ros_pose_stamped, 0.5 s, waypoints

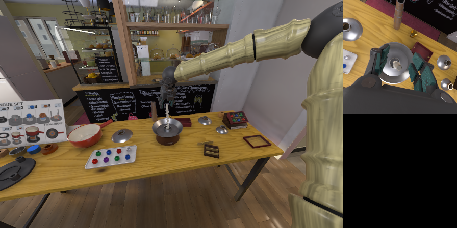R 804 -92 1102, 46 7 -89, 16 -99 0, 60. Base. Camera 139 -15 1444, 83 -14 -53, -17 -99 0
pose: {position: {x: 0.8044, y: -0.0916, z: 1.1022}, orientation: {x: -0.968, y: -0.080, z: -0.239, w: 0.017}}
gripper: {position: 0.0595}
base: {forward: 0.0000, left: 0.0000, turn_left: 0.000}

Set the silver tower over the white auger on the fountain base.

pose: {position: {x: 0.8005, y: -0.0916, z: 1.1187}, orientation: {x: -0.967, y: -0.080, z: -0.239, w: 0.017}}
base: {forward: -0.0001, left: 0.0000, turn_left: 0.000}
